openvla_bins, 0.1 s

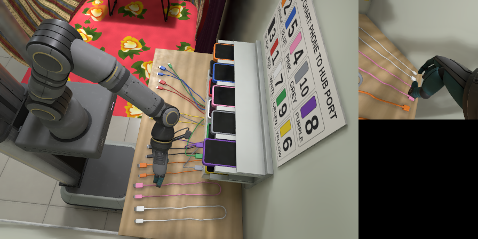R -62 185 724, -12 61 78, -13 77 -63, 14, tips 14 21 90, 14 58 92, 5 37 62. Base. Camera 832, 4 -46 -89

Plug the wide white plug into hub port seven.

117 143 127 136 116 138 46 128 128 128 128 128 128 128 128 128 128 128 128
